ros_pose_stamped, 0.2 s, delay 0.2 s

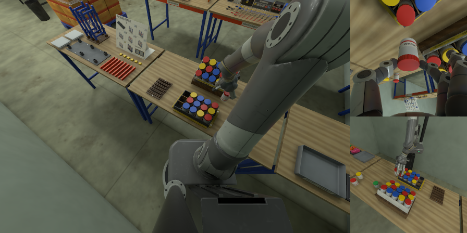R 516 -209 213, 17 -38 -91, 95 31 4, 47, tips 0 -37 175, 30 95 176, 0 33 177, -30 95 177. Base. Camera 3 157 858, 45 0 -89, 0 -100 0
pose: {position: {x: 0.5155, y: -0.2094, z: 0.2125}, orientation: {x: 0.579, y: 0.788, z: -0.106, w: 0.183}}
gripper: {position: 0.0467}
thumb: {thumb_x: 0.0000, thumb_y: -0.0368, thumb_z: 0.1754}
index: {index_x: 0.0303, index_y: 0.0948, index_z: 0.1762}
middle: {middle_x: 0.0000, middle_y: 0.0332, middle_z: 0.1774}
ring: {ring_x: -0.0303, ring_y: 0.0947, ring_z: 0.1766}
base: {forward: 0.0000, left: 0.0000, turn_left: 0.000}

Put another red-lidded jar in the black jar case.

pose: {position: {x: 0.5094, y: -0.1101, z: 0.2123}, orientation: {x: 0.588, y: 0.782, z: -0.107, w: 0.178}}
gripper: {position: 0.0318}
thumb: {thumb_x: 0.0000, thumb_y: -0.0174, thumb_z: 0.1704}
index: {index_x: 0.0303, index_y: 0.0947, index_z: 0.1763}
middle: {middle_x: 0.0000, middle_y: 0.0045, middle_z: 0.1683}
ring: {ring_x: -0.0303, ring_y: 0.0946, ring_z: 0.1766}
base: {forward: 0.0000, left: -0.0001, turn_left: 0.000}
